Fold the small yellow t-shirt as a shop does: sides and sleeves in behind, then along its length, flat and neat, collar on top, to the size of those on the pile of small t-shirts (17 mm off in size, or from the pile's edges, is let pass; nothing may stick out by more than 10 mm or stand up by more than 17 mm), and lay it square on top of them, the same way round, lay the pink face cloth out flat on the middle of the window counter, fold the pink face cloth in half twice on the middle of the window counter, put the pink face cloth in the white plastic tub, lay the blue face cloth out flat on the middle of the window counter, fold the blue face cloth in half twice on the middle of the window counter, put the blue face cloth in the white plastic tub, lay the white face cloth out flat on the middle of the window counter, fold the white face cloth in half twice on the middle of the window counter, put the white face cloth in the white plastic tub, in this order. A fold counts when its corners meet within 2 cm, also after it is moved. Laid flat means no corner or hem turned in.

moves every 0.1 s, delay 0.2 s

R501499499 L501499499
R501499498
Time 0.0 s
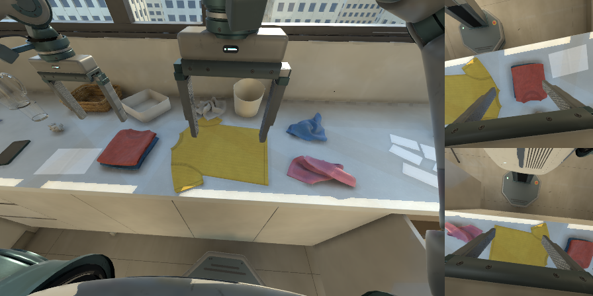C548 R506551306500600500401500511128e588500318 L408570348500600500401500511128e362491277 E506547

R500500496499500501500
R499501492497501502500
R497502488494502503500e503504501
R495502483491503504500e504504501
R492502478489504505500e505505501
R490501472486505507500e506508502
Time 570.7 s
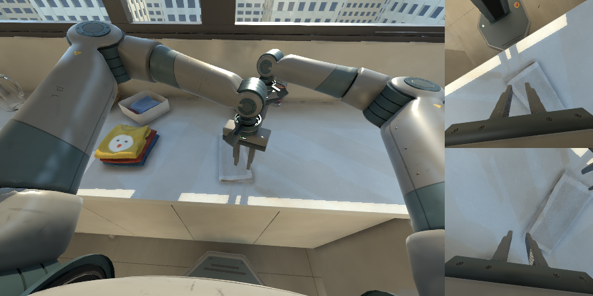C548 R541608381496600501408497460035e607544324 L521609329504600501411503545035e437523343 E506548

R501498487501479501500 L478499500500523498500
R501498485501479501500 L480499499501523498505
R500499484501478502500 L483499499501523499500
R500499484501478502500 L486499499501523499500
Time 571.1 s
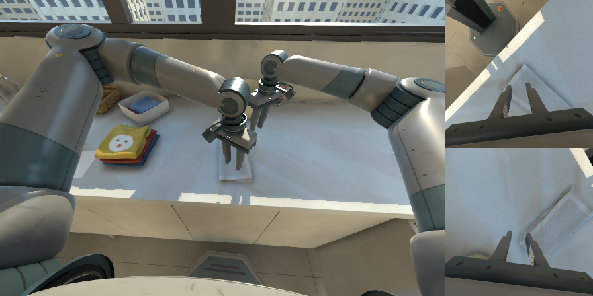C548 R541608378494600501420496440038e611544322 L513609329506600501425504566038e427525342 E506548

R500499484501479502500 L490499500501521499500
R498499483501481501503 L492499499501519499500
R497500481501483501500 L494500500501516499500
R496501479501485501500 L495501499502514499500
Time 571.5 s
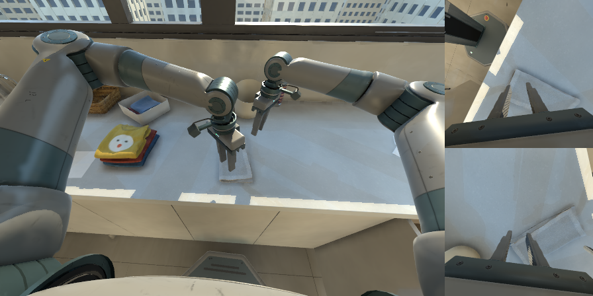C548 R542608373492600501438495421038e614545320 L508609329508600500445505584040e420527341 E506548

R495502477501487501500 L496502499502513499500
R494503475501487501500 L497502499502512499500
R493504473501487501500 L497503499501511499500
R492504472501488501500e507504496 L497504499501511499500
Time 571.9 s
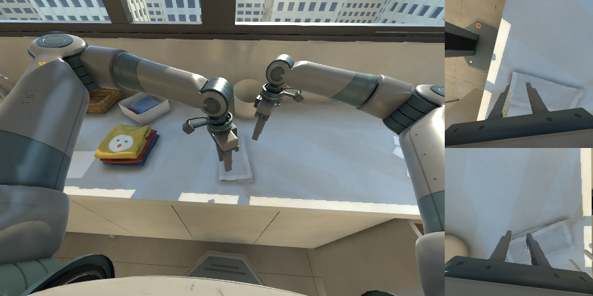C548 R540608366491600500454496411041e617546319 L506609330510600500461503592040e417528341 E506548

R491505471501488502500e507504496 L497505499501511499500
R491505470501489501500e505504497 L498505500501510499500
R490506470501489501500e505506497 L498505500501510499500
R490506470501489501500e503504498 L498505500501509499500
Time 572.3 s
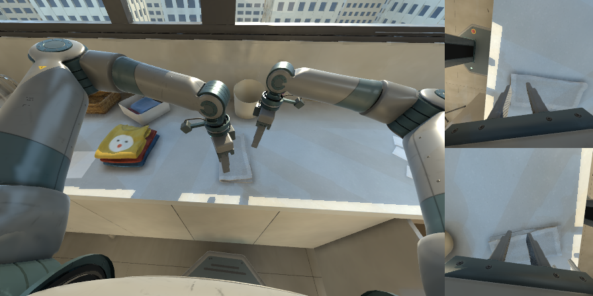C548 R538610358489599501468497405041e620548317 L505611330511599500474503596040e415531341 E506548

R490506470501489501500e502505499 L498505499501509498500
R490506471501490501500 L499505499501509498500
R490506471501491501500 L499505499501508499500
R490506473500491501500 L500505499501508499500
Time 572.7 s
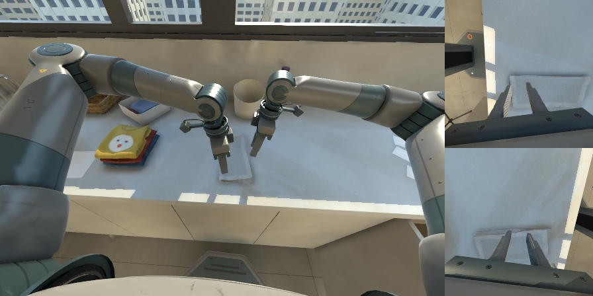C548 R534612348488599501481498402041e621549316 L504613330512599500485502599040e413532341 E506548

R491506474500492501500 L500505500501507500500
R491506476500492501500 L500505499501507499500
R491505478501493501500 L499504499501506499500
R492504480501494500500 L499503499501505499500
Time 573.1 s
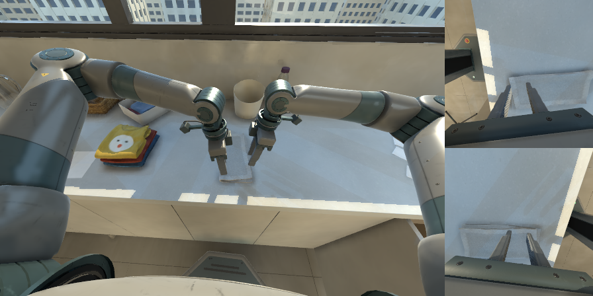C548 R531615339487599500491499400041e622551316 L504615330513599499495501600040e412534341 E506548

R494502486500496500500
R497501492
L500500499
hold
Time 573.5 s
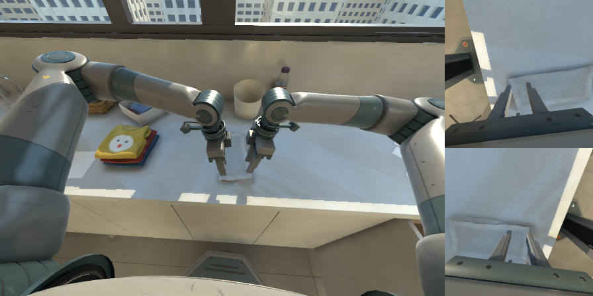C548 R529617332486599500498500400041e621552317 L504617330514599500501500600040e412536341 E506548

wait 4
R501499499
hold
hold
hold
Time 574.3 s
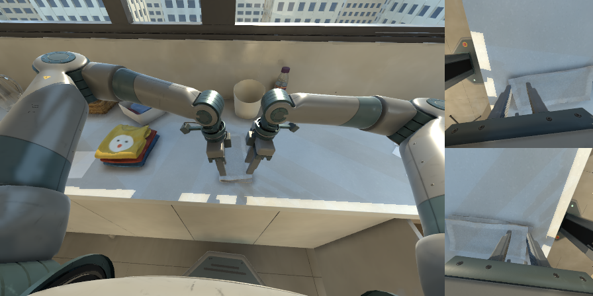C548 R528617332486599500499500400041e621553317 L504617330514599500501500600040e412536341 E506548

R500503500 L500502499
R500506500 L500506499
R500510500 L501509499
R501511499 L501511498e503504501
R501512499 L501512498e503504501
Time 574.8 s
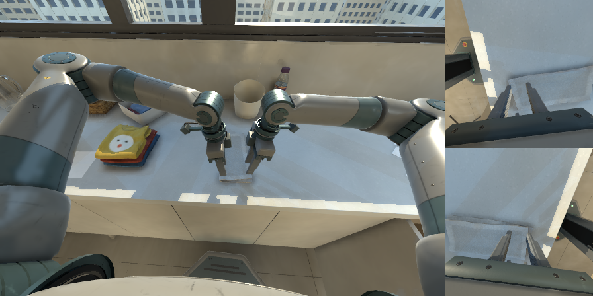C548 R529618332486599500499500400041e621553317 L504618330514599500501500600040e412537341 E506548

R501512499 L500512498e503506501
R500511499 L500511499e501510502
R500511499 L500511499
R500510499 L500510499
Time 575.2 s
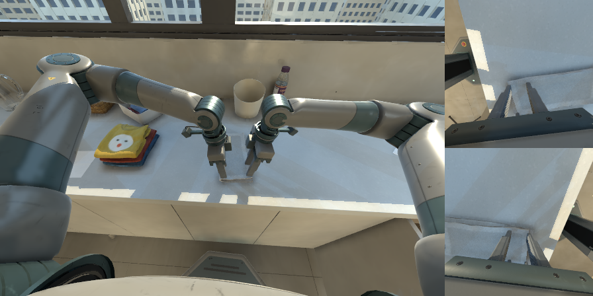C548 R529621332486599500499500400041e621555316 L505621330514599500501500600040e413537342 E506548

R500508499 L500509499
R500506500501500500497 L500506499
R500504499501500500509 L500504499
R500503499
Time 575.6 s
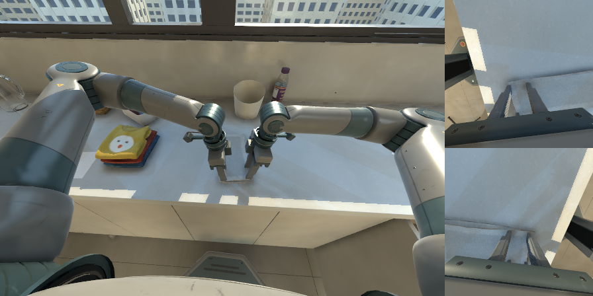C548 R529626332486599500499499400041e621559316 L505626330514599500501500600040e413542342 E506548

L499502499
hold
hold
hold
hold
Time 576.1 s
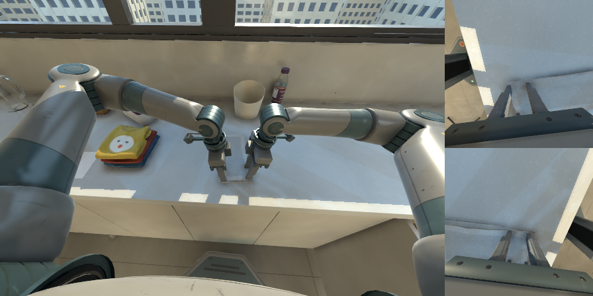C548 R529627332486599501499501400040e621559316 L505627330514599500501500600040e413542342 E506548

hold
R500501500499500500497 L500501500500500501497
R500501501 L500501501
R500501502500500500497 L500501502500500500497
R500501503500500500500 L500501503
R500501503500500500497 L499501503500500500497
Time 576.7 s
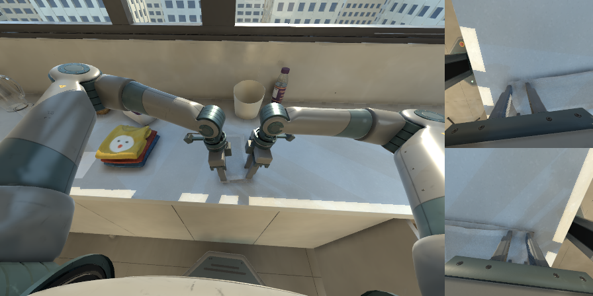C548 R529627333486599500499500400037e621559316 L505627330514599500501500600037e414542343 E506548

R499501503 L499501503
R500501503500500500497 L499501503500500500497
R500501503 L500501503
R500501503500500500497 L500501503500500500497
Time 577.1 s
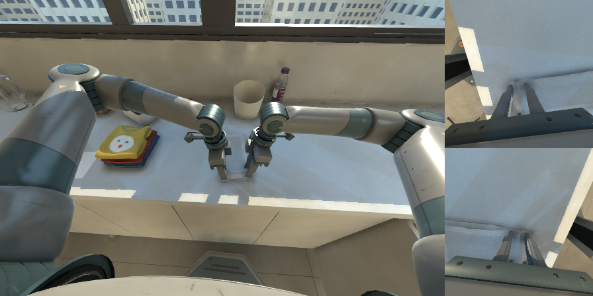C548 R529627334486599500499500400032e621559316 L505627331514599500501500600032e413542343 E506548

R500502503 L500501503
R500502503500500500497 L500501503500500500497
R500501503 L500501503
R500501503500500500497 L500501503500500500497
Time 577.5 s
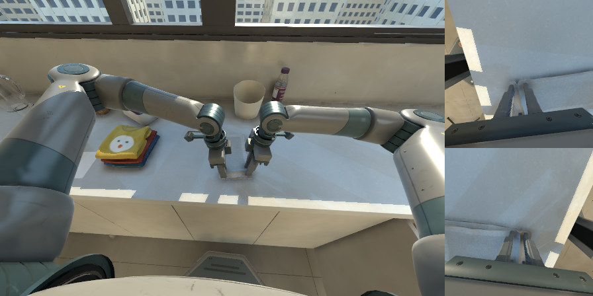C548 R529627335486599500499500400026e621559316 L505627333514599500501500600026e413543343 E506548

R500501503 L500501503
R500502502501500500497 L499501502500500500497
hold
R500502500500500500497 L499501500500500500497
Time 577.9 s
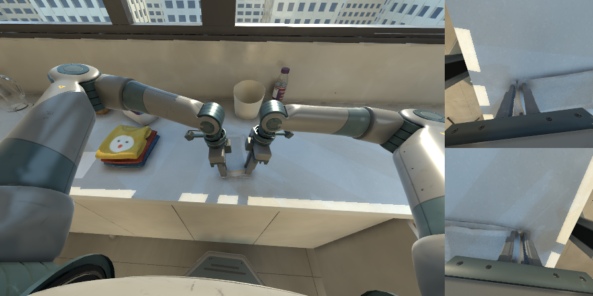C548 R529627336486599499499499400021e621559316 L505627334514599500501500600020e413543343 E506548

hold
R500502500500500499497 L500501499500500500497
hold
L500501499500500500497
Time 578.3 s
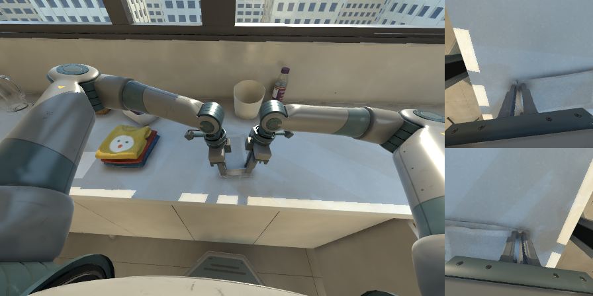C548 R529627336486599500499500400017e621560316 L505627334514599500501500600015e413543342 E506548

R500502499500500500497
R500502499500500500496 L500501499500500500497
R500501499500500500505
L499500499500500501497
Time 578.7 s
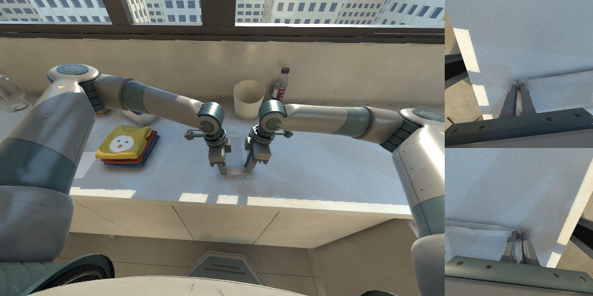C548 R529627336486599500499500400015e621559317 L505627334514599500501500600011e413543342 E506548

R500500500500500500505
L499499499
R500500500500500500505 L499499499500500500500
hold
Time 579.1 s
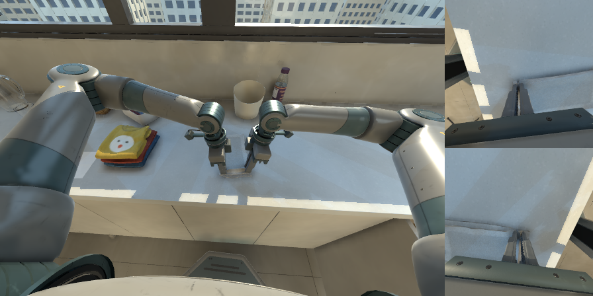C548 R529627336486599500499500400011e621559317 L505627334514599500501500600006e413542342 E506548

hold
hold
hold
hold
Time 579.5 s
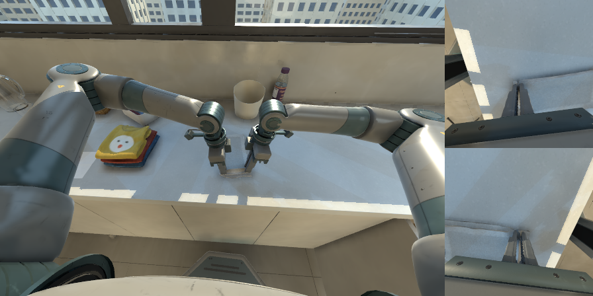C548 R529627336486599500499500400010e621559317 L505627334514599500501500600006e413542342 E506548

R500496501 L500496501
R500492503500500500500 L500491504
R500487506 L500486506499500500500
R499485507499500500500 L499484507
R499484508 L499482509499500500500
R499483509499500500500 L499481511499500500500
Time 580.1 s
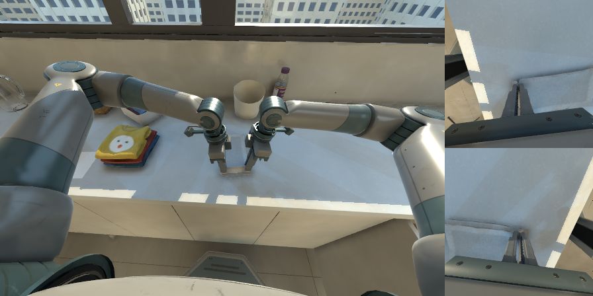C548 R529624337486599500499499400010e621558317 L505624335514599499501501600006e412541342 E506548

R500482511499500500500 L500480512
R500481512499500500500 L500481513498500500500
R499481514498500500500 L499480515
R499481516498500500500 L499479518498500500500
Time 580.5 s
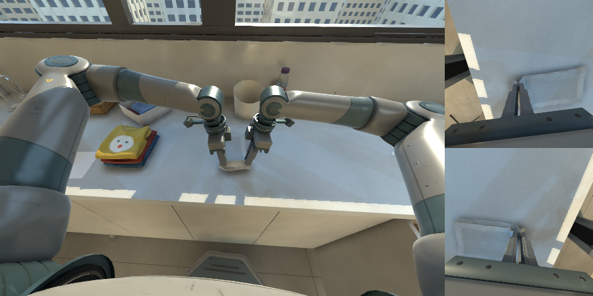C548 R529619341486599498499498400010e620555317 L505618339514599498501502600006e411538341 E506548

R499481518497500500500 L499479520498500500500e500489498
R500483519497500500500e490489506 L499481522497500500500e502493499
R499486521496500500500 L500484523495500500500e506498501
R499488523495500499505 L500487525494500500500e506501502
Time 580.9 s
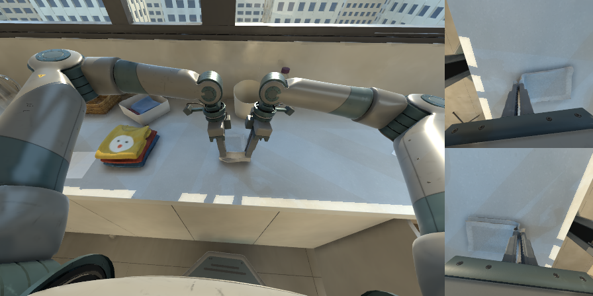C548 R529612347486599495499495400010e617551319 L505611345514599495501505600006e411534341 E506548

R499492524493500499500 L500491527493500500500
R499495525492500500500 L499495528492500500500
R499500525492500500500 L499501527492500500500
R499505524492500500500 L499506526492500500500
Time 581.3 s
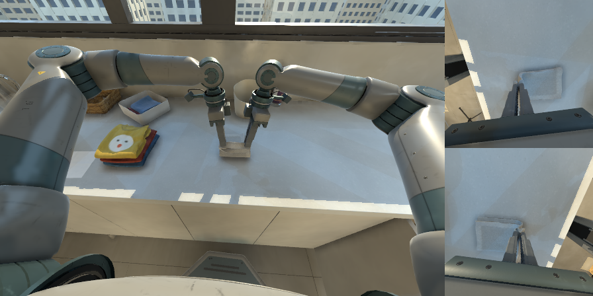C548 R529608355487598488499488401009e613548321 L505606354514598488501512599006e412533341 E506548

R500510522492500499500 L499512524492500500500
R499513521492500499500 L500514523492500500500
R499514519493500499500 L500516521492500500500
R499514518493500500500 L500515520492500500500
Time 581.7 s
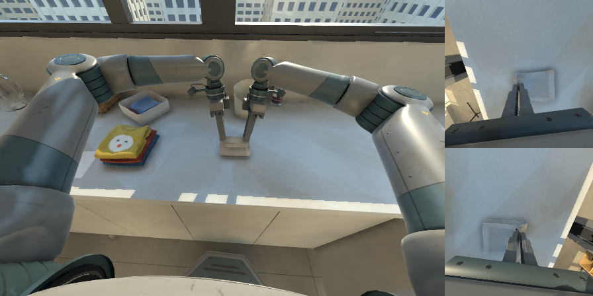C548 R529610363487597478499477403009e605549325 L504608363514596477502523597006e417537342 E506548

R499513516493500500500 L500515519493500500500
R500513515493500500500 L499515517493500500500
R500513514493500500500 L500515516494500500500
R500512513494500499500 L499514515494499500500
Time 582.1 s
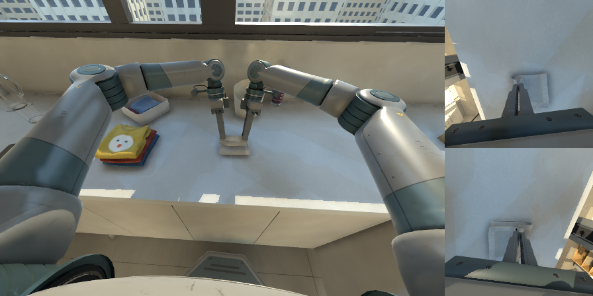C548 R528615369487594469499468405009e597553328 L504614370514594468502532595005e423544344 E506548

R500512512495500499500 L500513513495499500500
R500511511496500499500 L499512511496500500500e521511503
R500510510496500500500 L500511510496500500500e523510503
R500508508497500500500 L500510509497500500500
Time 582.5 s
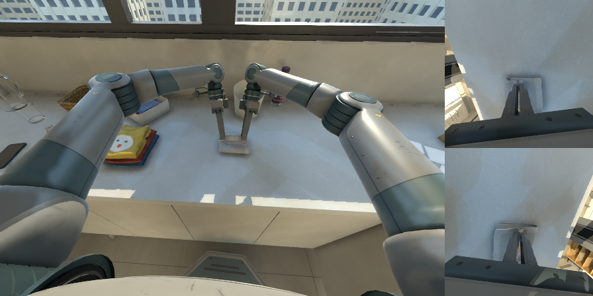C548 R528619374487592462499461408009e588556330 L504619376515591461501539592005e429549345 E506548

R500505504498500500500 L500507505498500500500
L500503502
hold
hold
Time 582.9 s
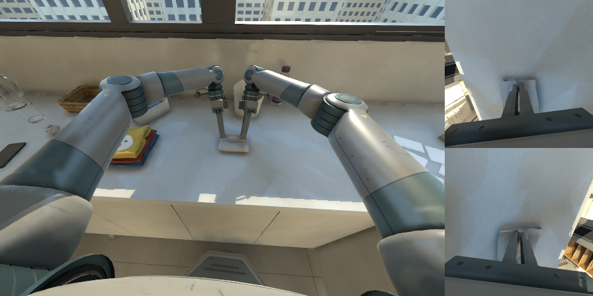C548 R528622377487590458499458409009e581557332 L504621379514590458501542591006e435551346 E506548

hold
hold
R500499501503500500510 L500499500503500500510
R500498502506500500515e507495499 L500498501506500500518
R500497503508500501500 L500497503508500500500
